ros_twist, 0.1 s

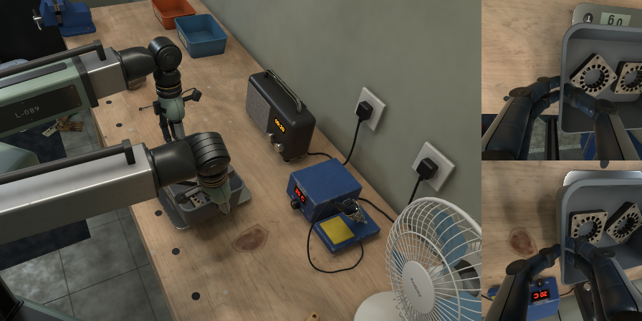R 552 359 102, -4 33 -94, -78 58 23, 0, tips 0 -7 144, 12 7 146, -12 6 146. L 387 500 102, 9 -8 -99, 76 -64 12, 0, tips 0 8 144, 12 -6 146, -12 -6 146. Camera 732 -189 830, -17 68 -71, 95 31 7

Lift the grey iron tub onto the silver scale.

right_twist: {linear: {x: 0.011, y: 0.003, z: -0.068}, angular: {x: 0.00, y: 0.00, z: 0.00}}
right_gripper: {position: 0.000}
right_thumb: {thumb_x: 0.000, thumb_y: 0.000, thumb_z: 0.000}
right_index: {index_x: 0.000, index_y: 0.000, index_z: 0.000}
right_middle: {middle_x: 0.000, middle_y: 0.000, middle_z: 0.000}
left_twist: {linear: {x: 0.001, y: -0.002, z: -0.055}, angular: {x: -0.06, y: 0.08, z: 0.00}}
left_gripper: {position: 0.000}
left_thumb: {thumb_x: 0.000, thumb_y: 0.000, thumb_z: 0.000}
left_index: {index_x: 0.000, index_y: 0.000, index_z: 0.000}
left_middle: {middle_x: 0.000, middle_y: 0.000, middle_z: 0.000}
